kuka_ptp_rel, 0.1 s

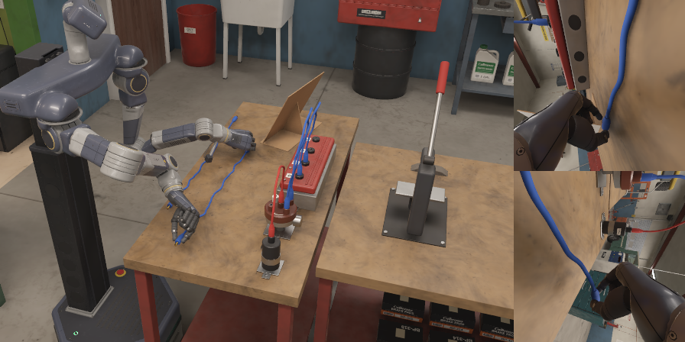R joints 24 93 -125 109 40 -104 77, 453 -251 69, -1 -80 -60, 100 -1 0, 4, tips 15 32 124, 16 59 125, 7 45 63, -10 42 56, -22 42 51. L joints 58 0 -48 109 -35 -57 -28, 458 404 21, 5 79 -61, -100 6 0, 11, tips 15 -29 124, 15 -67 125, 6 -44 74, -10 -41 66, -21 -39 60. Torso joints 586. Base. Camera 1040 -1425 1137, -24 81 -54, 96 29 1

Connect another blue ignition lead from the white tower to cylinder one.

R: GRIP(0.0)
L: PTP_REL {A1 -0.03, A2 -0.26, A3 0.08, A4 -0.31, A5 -0.30, A6 0.46, A7 0.23}
L: GRIP(5.9)
L: SET_thumb({thumb_x 0.0, thumb_y -1.2, thumb_z 0.0})
L: SET_index({index_x 0.0, index_y 1.2, index_z 0.0})
